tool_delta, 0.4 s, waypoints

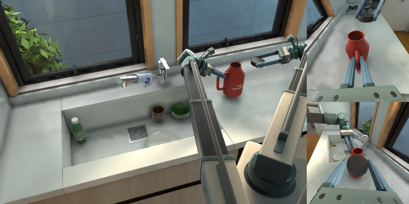R 459 696 1138, -93 33 14, 15 0 99, 62. L 294 757 1126, 76 59 28, 35 0 -94, 14. Camera 1756, -4 63 78, 100 6 0

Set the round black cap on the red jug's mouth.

R501500500500500500490 L502500500500501500486
